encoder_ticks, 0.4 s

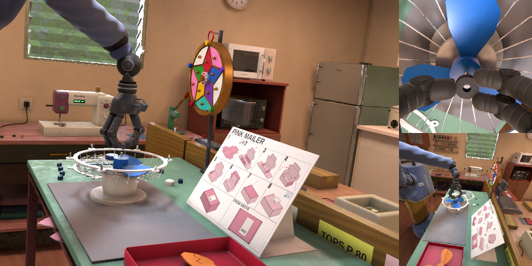R joints 136 26 -122 111 -66 34 -50, 689 -95 1035, 0 0 -100, -75 -66 0, 17, tips 0 -21 158, 15 18 160, -15 19 160. Torso joints 532. Base. Camera 640 -1498 1333, 20 97 -16, 98 -19 10
3596,2339,661,3314,1292,2440,1481,17,0,-21,158,15,18,160,-15,19,160,532,0,0,2048

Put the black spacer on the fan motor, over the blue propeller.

3583,2341,660,3320,1298,2424,1487,14,0,-19,157,15,17,159,-15,18,160,532,0,0,2048
